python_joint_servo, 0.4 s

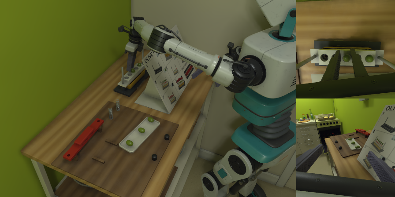R joints 6 1 -29 122 74 -78 142, 275 145 156, -17 97 -16, 97 13 -21, 128. L joints 107 33 -125 59 -73 71 58, 631 343 98, 14 10 -98, 60 -80 1, 28. Torso joints 379. Base. Camera -406 949 885, 63 -44 -64, -56 -83 2
right.servo_j([0.106, 0.020, -0.505, 2.121, 1.294, -1.366, 2.485])
right.gripper.move(0.128)
left.servo_j([1.871, 0.574, -2.177, 1.034, -1.270, 1.242, 1.019])
left.gripper.move(0.028)
torso.move(0.379)
base.move(0.000, 0.000, 0.000)

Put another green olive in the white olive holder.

left.servo_j([1.870, 0.567, -2.185, 1.036, -1.271, 1.244, 1.091])
